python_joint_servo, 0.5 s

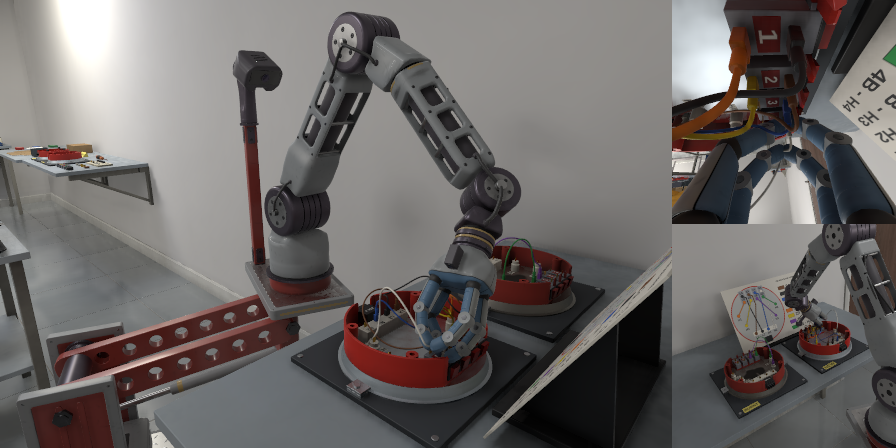R joints 69 28 111 -61 51 41, 353 -570 77, -59 -37 -72, 45 -89 10, 0, tips 18 -4 145, 18 10 148, -18 4 147, -18 -5 147. Torso joints 285. Base. Camera 22 -1037 414, 34 90 -27, 93 -36 -2
arm.servo_j([1.202, 0.484, 1.934, -1.068, 0.891, 0.722])
arm.gripper.move(0.000)
arm.move_thumb(0.018, -0.004, 0.145)
arm.move_index(0.018, 0.010, 0.148)
arm.move_middle(-0.018, 0.004, 0.147)
arm.move_ring(-0.018, -0.005, 0.147)
torso.move(0.285)
base.move(0.000, 0.000, 0.000)

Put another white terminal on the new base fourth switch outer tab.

arm.servo_j([1.203, 0.518, 1.924, -1.079, 0.889, 0.770])
arm.move_thumb(0.019, 0.031, 0.118)
arm.move_index(0.018, -0.044, 0.098)
arm.move_middle(-0.018, -0.046, 0.097)
arm.move_ring(-0.018, 0.045, 0.098)
